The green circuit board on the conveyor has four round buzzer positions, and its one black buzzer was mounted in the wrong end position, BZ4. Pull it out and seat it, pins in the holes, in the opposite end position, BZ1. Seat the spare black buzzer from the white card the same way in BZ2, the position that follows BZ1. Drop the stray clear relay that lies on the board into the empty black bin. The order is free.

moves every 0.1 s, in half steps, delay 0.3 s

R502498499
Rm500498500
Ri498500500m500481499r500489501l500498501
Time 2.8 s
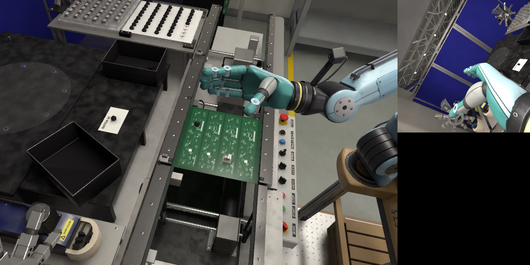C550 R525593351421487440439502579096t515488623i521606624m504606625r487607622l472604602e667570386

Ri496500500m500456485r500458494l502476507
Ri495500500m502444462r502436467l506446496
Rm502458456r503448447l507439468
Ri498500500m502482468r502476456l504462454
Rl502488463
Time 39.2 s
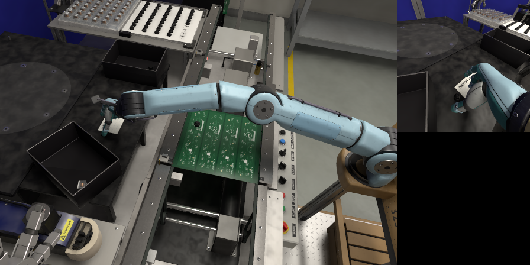C550 R434705425456589486473501596053t516500625i515592626m506543574r490540566l479539560e562651405

R497526490492484496500t500509487i501491492
R499524493495488497500t501509493i501495497
R500518497t500504497
R500514497t501504500i501497500
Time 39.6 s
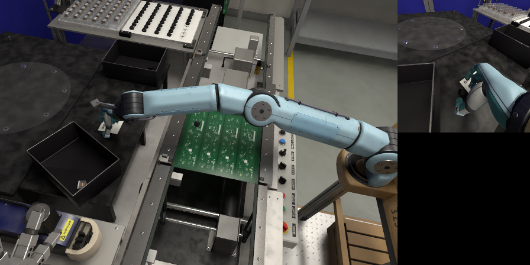C550 R433709421460589478463507593031t516514611i516577609m506543574r490540566l479539560e561654406

R502508499t500503500i500497500
Rt501503500
Rt500500499i500498499r500500499
Rt501502499i501496498m500500497r500500497l500501498
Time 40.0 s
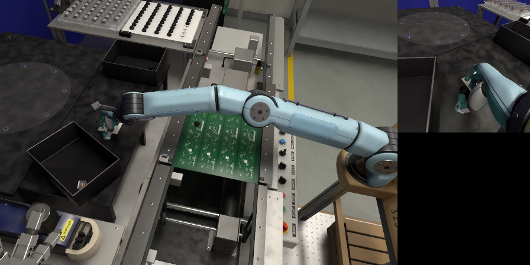C550 R432713421462589475460509591022t516521607i517572608m506543574r490540566l479539560e561658407

Rt500501500i500501500m499500500r499500500l501500500
Ri500499500r500500501
Ri500502501m500500502l500500501
hold
R503500500
R501508502
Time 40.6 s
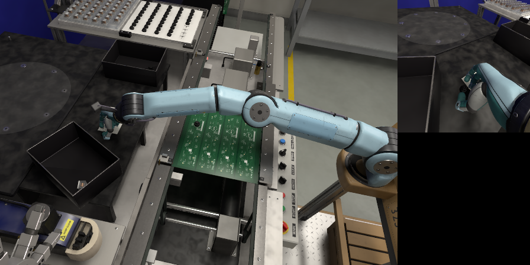C550 R432713421462589475460509591018t517523606i517570607m506543574r490540566l479539560e561657407

R501518502
R500524500
R500522500
R502518499
R502514499
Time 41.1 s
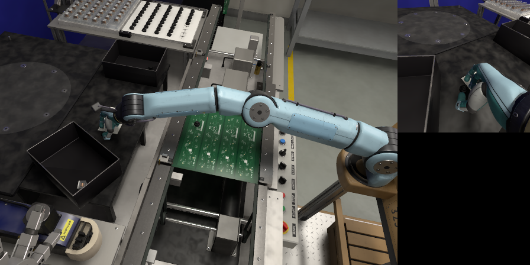C550 R432714421462589475460509591019t517523606i517571607m506543575r490540566l478539560e561658407

hold
hold
hold
hold
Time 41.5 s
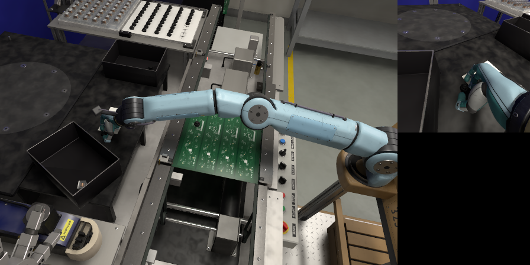C550 R432718421462589475460509591019t517523606i517571607m506543575r490540566l478539560e561660407

R503498500t500501500i499499500
Rt500503499i500497499m500500498r500500498l501500499
Rt501503500i500497500m500500499r499500500l501500500
Rt501504500i501495500r500500501
Rm500500501r500500501
Rt500503500i500496500
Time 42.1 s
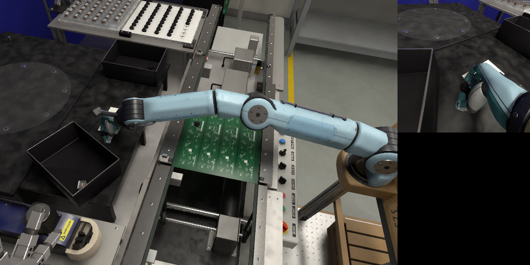C550 R432719421462589475460509591016t517525606i517569607m506543574r490540565l479539559e561660407

Ri500496500
Rt500502500i500496500
Rt500503500i500498500
Rt500500499
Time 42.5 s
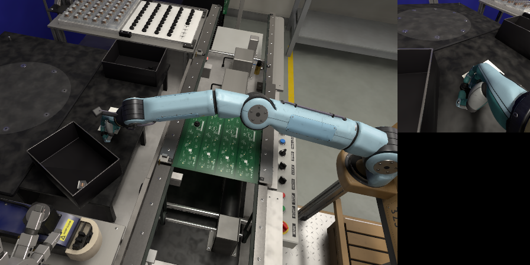C550 R432719421462589475460509591010t517528606i518564607m506543574r490540566l479539559e561660407

Rt500502498i500497498m500500497r500500497l500500498
Ri501496498
R502494499t501504499i501495498m500500497r500500497l501500497
R502492499m500500497r500500497
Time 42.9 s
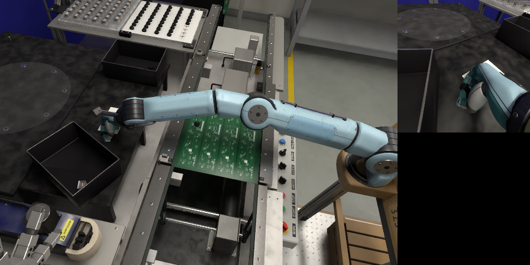C550 R432719421462589475460509591009t517529606i518563608m506543574r490540566l479539559e561660407

R502488499t500504499m500500497r500500497l501500498
R502484499m500500497r500500497l500500498
Rm500500497r500500497l500500498
hold
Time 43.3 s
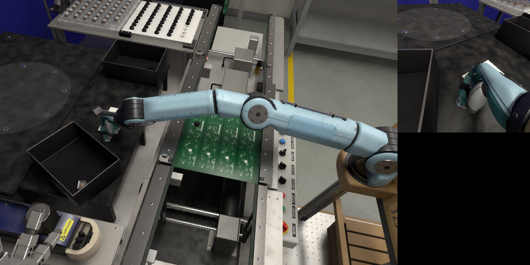C550 R432718421462589475460509591008t518530606i518562607m506543570r490540562l479539556e561660407

R503494500m500500497r500501497l500501498
hold
hold
Rm500501498r499501499l500501498
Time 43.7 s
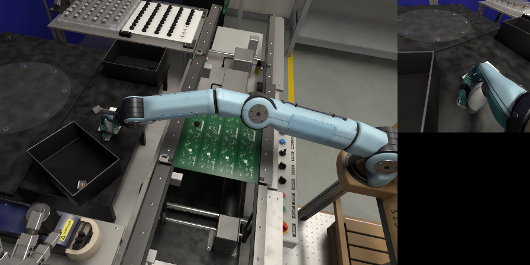C550 R432717421462589475460509591007t518530607i518562607m506543566r490540559l479540554e561660407

hold
R506496501500494500500
R514496501500484500500m500501499r500501499
R524496504498472501500e524442552
R529496504498460501500
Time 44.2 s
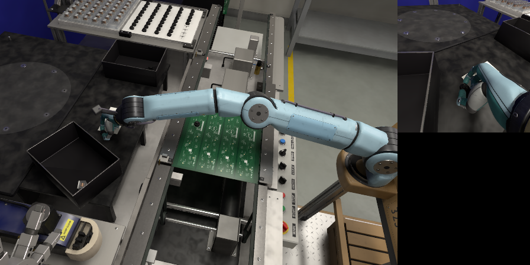C550 R432717421462589475460509591008t518530607i518562607m506544563r490542557l478541551e561659407

R533496506500452500500
R533496506500448500500
R532496505500446500500
R532496505498446501500
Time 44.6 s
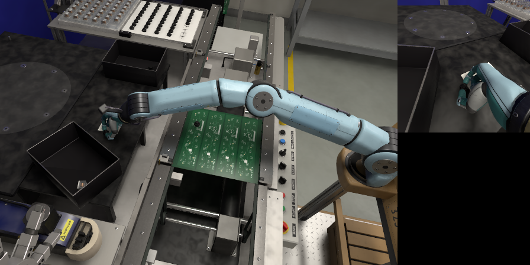C550 R436717421467589468444509582008t518530607i518562607m506545562r490542556l478541551e565651416

R532496505498446501500
R531494506498446501500
R529494504498446501500
R529496504500448500500
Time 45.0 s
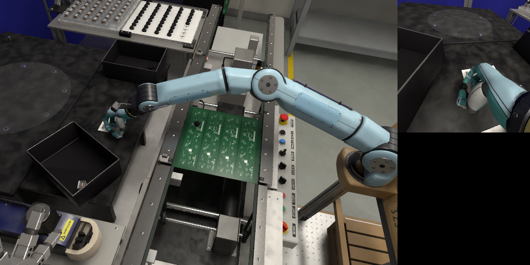C550 R441717422476589461425509566008t518530607i518562607m506545562r490542556l478541551e568649425

R529496504500452500500
R528496503498456501500
R524498504498464501500
R523500502498470501500
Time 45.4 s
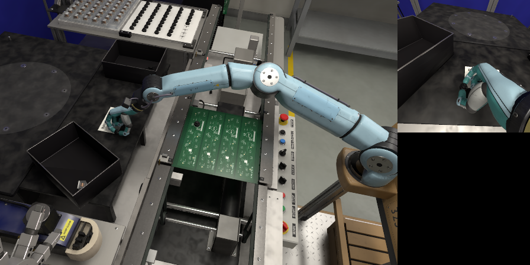C550 R445716422488589456410509542008t518530607i518562607m506545562r490542556l478541551e572654436

R518504503500478500500
R514510501500486500500r500501500
R509510498500492500500t500502499i500498500
R506508498t500499500i500499500r500499500
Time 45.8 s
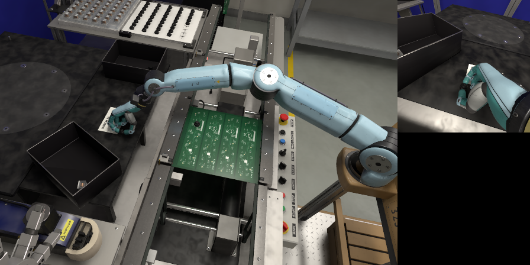C550 R449717423497589454403509524008t518530607i518562607m506545562r490542556l478541551e574660441

Ri500501500r500499500
Rt500499500
Rt500499500i500501500
Rt500498500i500502500
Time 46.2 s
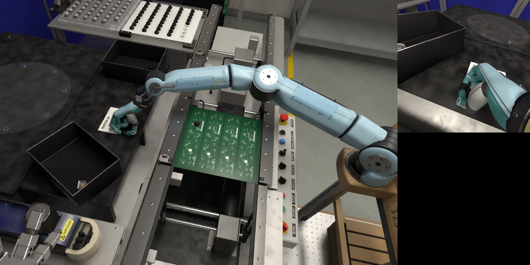C550 R451718423499589454402509519009t518530607i518563608m506545562r490542556l478541551e574662442

Rt499494500i499506499m500500501r500500501l500500501
Rt499493500i499507500m500499505r500500503l500499503
Rt499496500i499505500m500498507r500499503
Rm500498508r500499507l501498506
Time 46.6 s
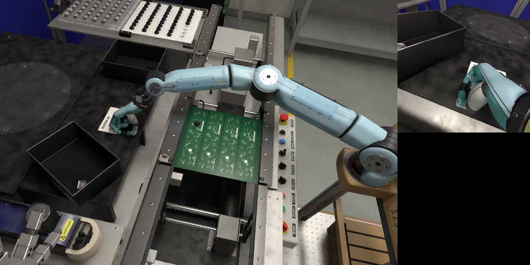C550 R451718423499589454402509519012t518528607i518565608m506545562r490542556l478541551e574662442

R502490499500502500500m500500506l500500504
R502478499500506500500m500500504l500500503
R502472499502518499500m500500503r500500502l500500502
R502476499504532499500r500500502l501499502e510436497
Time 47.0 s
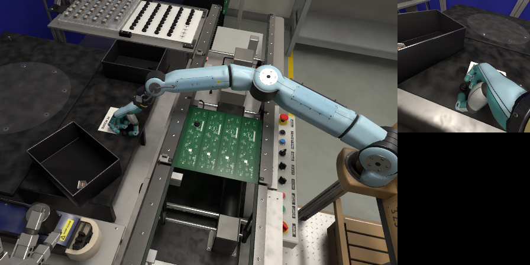C550 R451719423499589454402509519019t517523607i517571608m506543570r490541562l478539556e574662442

R503484497504542499500m500500501l501500501e512420490
R503490497504546499500l501500501e508414475
R504492499504548499500e506418467
R504492499504548499500e499420452
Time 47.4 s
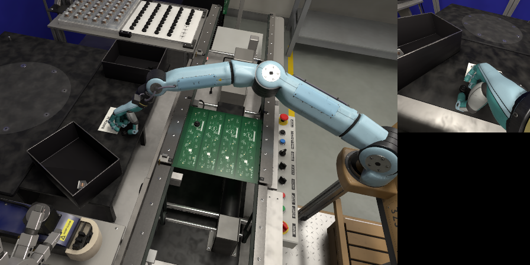C550 R451715423494589456406509532019t516523607i517571608m506543574r490541566l479539559e576654442

R504492499504548499500
R504492499504548499500
R503492497504548499500
R503490497506550498500
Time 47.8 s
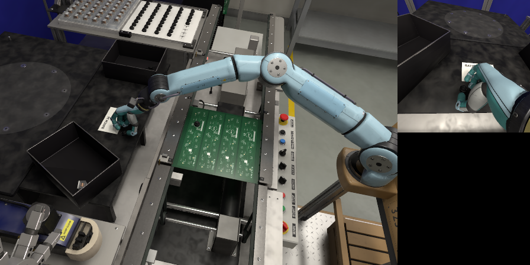C550 R451715423485590459415509552019t516523607i517571608m506543574r490541566l479539559e576645438

R502490499507550499500
R502492499507552499500
R502492499507550499500
R502492496504550499500
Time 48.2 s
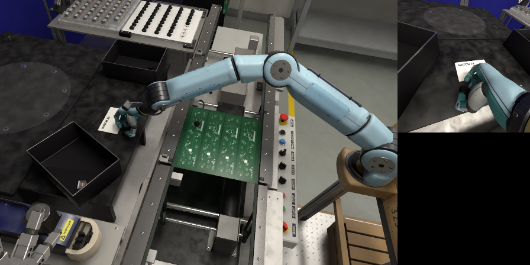C550 R451714423476591466431509572019t516523607i517571608m506543574r490541566l479539559e575635428

R502492496504548499500
R502492496504548499500
R500492497506550498500
R502494496506550498500
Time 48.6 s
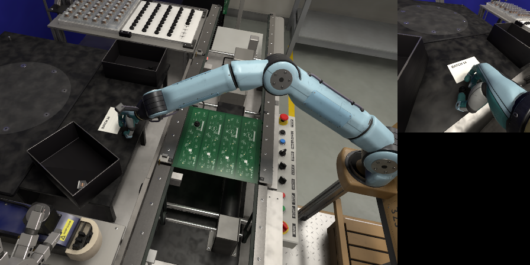C550 R450713424469592477453507588019t516523607i517571608m506543574r490541566l479539559e572632416

R502494496506550498500
R502494496506550498500
R502496496506550498500
R502498496504548499500
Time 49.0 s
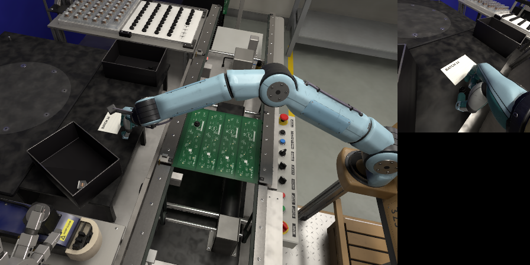C550 R450713424465593488478505597019t516523607i517571608m506543574r490541566l479539559e568634408

R502500496504544499500
R502502496504540499500
R502502496504532499500
R502500496504524499500
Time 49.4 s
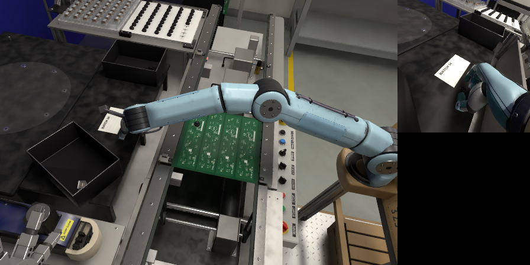C550 R450712424464593500504502600019t516523607i517571608m506543574r490541566l479539559e564642400

R503500497502516499500
hold
R503498500500504500500
R503498500
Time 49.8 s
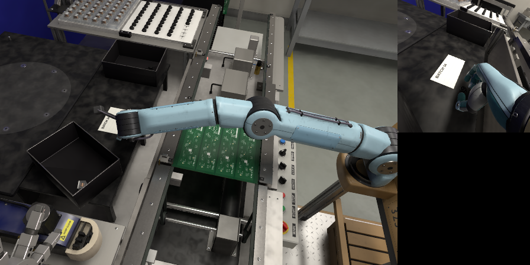C550 R450713424465593508522500598019t516523607i517571608m506543574r490541566l479539559e560654394

hold
hold
R503500500
R503510500
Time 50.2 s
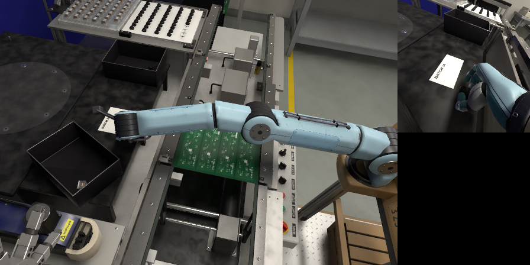C550 R450713423465593509524500597019t516523607i517571608m506543574r490541566l479539559e559658392

R503524500
R503530500
R503528500
hold
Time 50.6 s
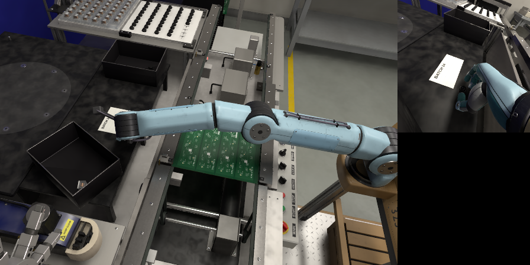C550 R450714424465593509524500597019t516523607i517571608m506543574r490541566l479539559e559658393

hold
hold
hold
Rt500502500i500498500
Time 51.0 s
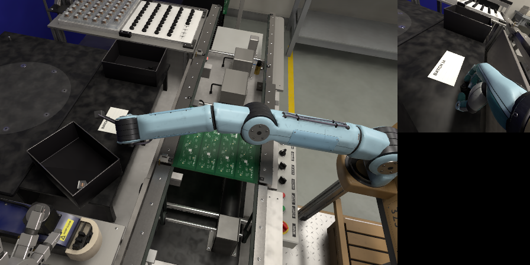C550 R450718424465593509524500597019t516523607i517571608m506543574r490541566l479539559e559659393

R500498500t500503499i500497499m500500499
Rt500501500i500499500m500501500
Rt501504500i501497500
Ri501496500m500500501
Ri501495500
Rt500503499i500495500
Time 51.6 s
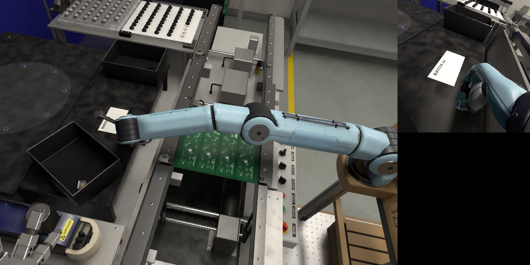C550 R450719424465593509524500597016t517525606i517569607m506543574r490541566l479539559e559660393

Rt500502500i500496501
Rt500502500i500495500
Rt500499499i500499499
Rt500502498i500497497m500500498r500500498l500500499
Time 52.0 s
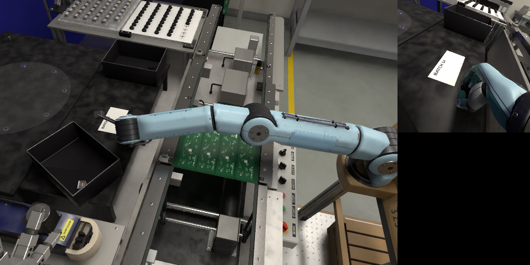C550 R450719424465593509524500597010t517528607i518564608m506543575r490541566l479539559e559660393

Rt501506497i501495496m500500497r500500497l500500497
Rt501507498i501494498m500500497
R503492500t500507498i501493498m500500497r500500497l501500497
R503484500t500507497i501492497m500500497r500500497l501501498
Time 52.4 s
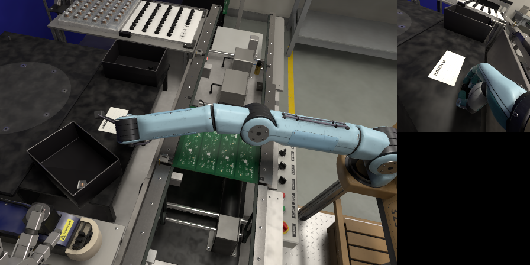C550 R450719424465593509524500597009t517528606i518562607m506543574r490541566l479539559e559660393

R503474500i501491497m500500497l501501498
R502468499m500500497r500500497l500500498
R502474499
R502482499i502491496m500500497r500500497l500500498
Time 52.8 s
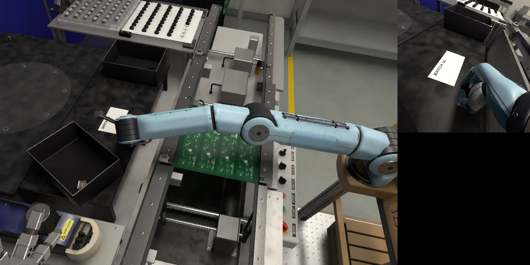C550 R450718424465593509524500597007t517530606i518562608m506543570r490541562l479540556e559659393

hold
Rm500500497r500501498l500501498
hold
hold
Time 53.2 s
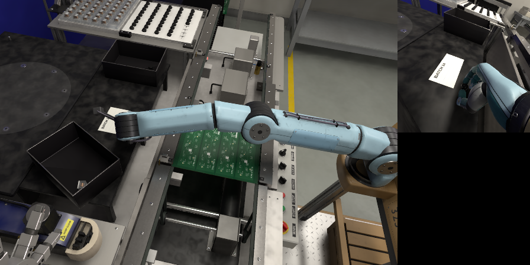C550 R450714424465593509524500597007t517530607i518562608m506544566r490540559l479540553e559658393

R510470500m500501498r499501499l500501499
R520440499e518426503
R537402498e533380512
R553380496500498500500m500501500r500501499e549350512
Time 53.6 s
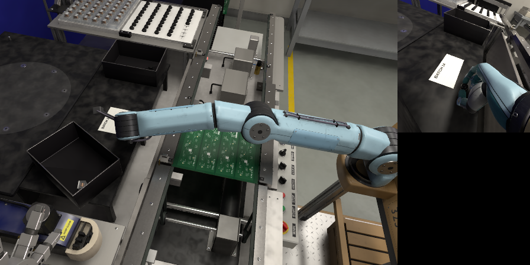C550 R450714424465593509524500597007t517530607i518562608m507544564r491541557l479541551e559658393

R575374494501496502500
R595380493501492504500
R619400491502488506500
R637424492503486507500
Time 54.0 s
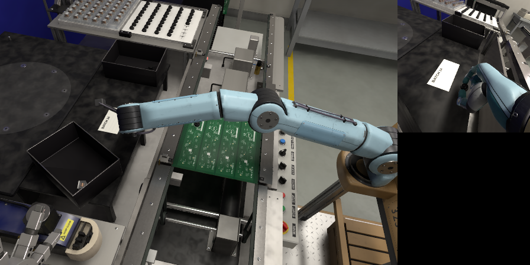C550 R454703423465593509524500597007t517530607i518562608m507545562r490542556l478542551e563643394

R650454489503484507500
R658478488502482509500
R662494487502482509500
R665502487502482512500
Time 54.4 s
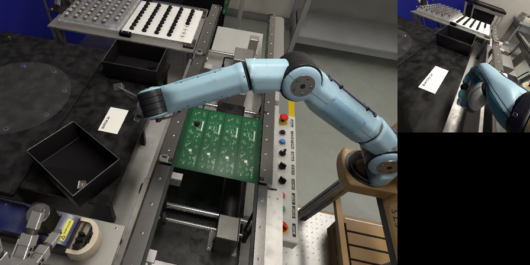C550 R472685422461592508518499598008t517530607i518562608m506545563r490543556l478542551e584607397

R668506488502482512500
R665508487500480513500
R665508487499482511500
R662508487499484511500
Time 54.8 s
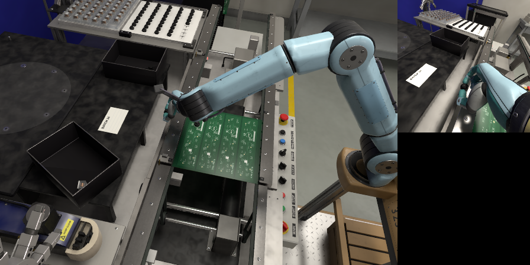C550 R493684420455589506509498600008t517530607i518562608m506545563r490543556l478542551e599592397

R660514488499486508500
R653524489499490506500
R636538490500494503500
R611548490
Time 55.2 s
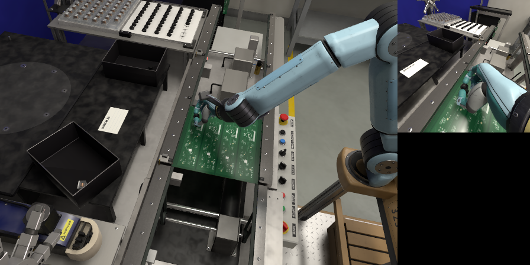C550 R521685418448585501498498600008t517531607i518562608m506545563r490543556l478542551e623578393

R579548493
R553542496
R530528496
hold
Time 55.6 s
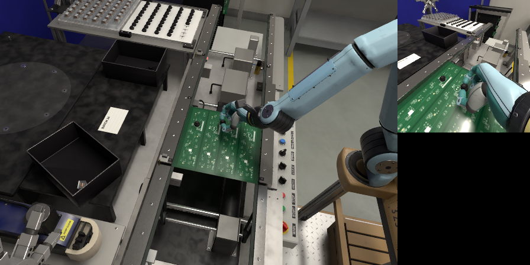C550 R540690416446584499495498600008t517531607i518562608m506545563r490543556l478542551e632575391

hold
R503500500
hold
hold
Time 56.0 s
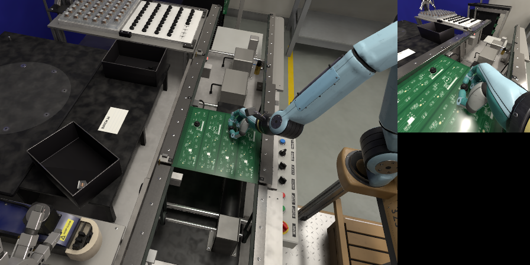C550 R546695416446584499495498600008t517531607i518562608m506545563r490543556l478542551e631575391

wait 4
R501498502
hold
hold
hold
R502500499
hold
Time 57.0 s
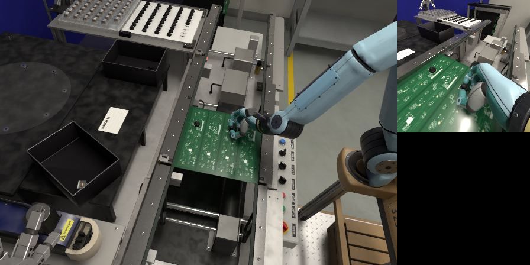C550 R547696416446584499495498600008t517531607i518562608m506545563r490543556l478542551e631575391

R500502497500500503500
R499504498
R502504499t502507497i501491495
R502504499
R503500497
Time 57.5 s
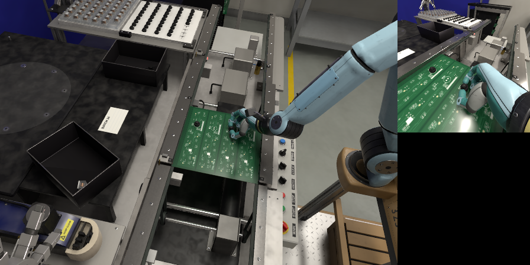C550 R546696416446584499495498600008t517531607i518562608m506545563r490543556l478542551e630575391

R504500499
hold
R504498502
R501498502
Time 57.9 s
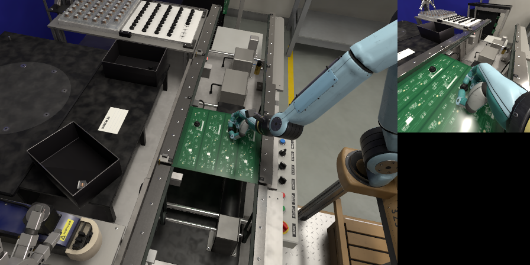C550 R546697416445584499495498600008t519530607i518562608m506545563r490543556l478542551e629575392

R500498500
R499498498
R500498497
R503498497t499507497
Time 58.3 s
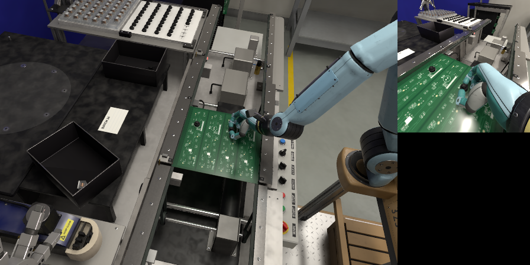C550 R547697416445584499495498600008t519530607i518562608m506545563r490543556l478542551e629575392

R504498499
R504500502
R501500502
R498500501
